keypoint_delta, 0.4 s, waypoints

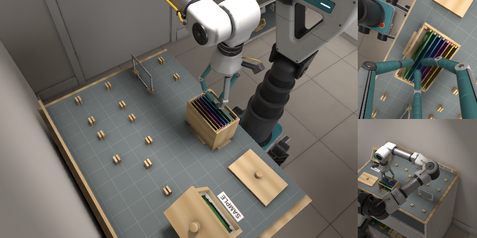R 140 663 501, 1 100 -1, -80 0 -60, 17, tips 0 -15 199, 13 8 200, -12 7 199. Base. Camera 1656, 3 84 54, 100 -4 0

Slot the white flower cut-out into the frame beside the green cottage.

R358491599503501504495501500t500500500i501500500m499500500 B500500500
